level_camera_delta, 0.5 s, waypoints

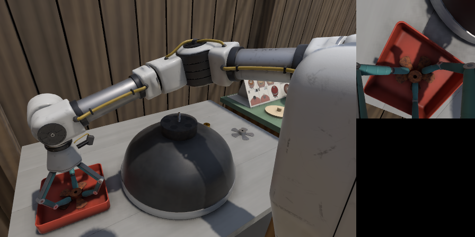R -290 501 398, 0 100 0, 48 0 -88, 34, tips 0 -24 167, 20 12 167, -21 11 167. Base. Camera 487, 0 49 87, 100 -1 0

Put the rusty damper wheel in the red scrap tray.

R502461501500500500510t500494500i504503501m497503501 B500500500
